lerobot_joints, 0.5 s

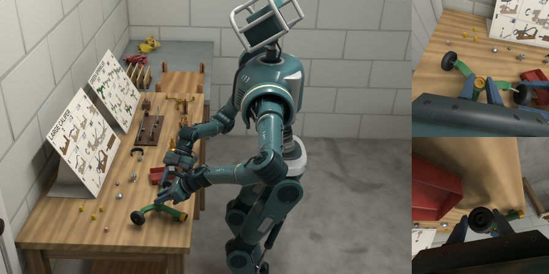R joints 26 -5 -58 92 22 -64 -2, 393 206 39, 30 65 -70, -91 42 0, 55. L joints 14 89 -54 128 -2 -28 -94, 418 329 70, 77 -18 -61, -20 -98 4, 25. Torso joints 439. Base. Camera 212 1667 1111, 3 -86 -51, -100 -4 1
{"right_j1.pos": 26.3, "right_j2.pos": -5.0, "right_j3.pos": -58.5, "right_j4.pos": 92.2, "right_j5.pos": 21.9, "right_j6.pos": -63.9, "right_j7.pos": -1.5, "right_grip.pos": 50, "left_j1.pos": 14.2, "left_j2.pos": 88.7, "left_j3.pos": -54.0, "left_j4.pos": 127.7, "left_j5.pos": -2.4, "left_j6.pos": -28.3, "left_j7.pos": -94.5, "left_grip.pos": 23, "t1.pos": 438.7, "forward.pos": 0.0, "left.pos": 0.0, "turn_left.pos": 0.0}

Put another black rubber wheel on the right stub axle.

{"right_j1.pos": 27.0, "right_j2.pos": -6.6, "right_j3.pos": -58.6, "right_j4.pos": 89.8, "right_j5.pos": 21.7, "right_j6.pos": -63.2, "right_j7.pos": -1.6, "right_grip.pos": 41, "left_j1.pos": 14.1, "left_j2.pos": 89.1, "left_j3.pos": -54.0, "left_j4.pos": 128.1, "left_j5.pos": -3.3, "left_j6.pos": -28.5, "left_j7.pos": -93.4, "left_grip.pos": 11, "t1.pos": 439.0, "forward.pos": 0.1, "left.pos": 0.2, "turn_left.pos": 0.0}
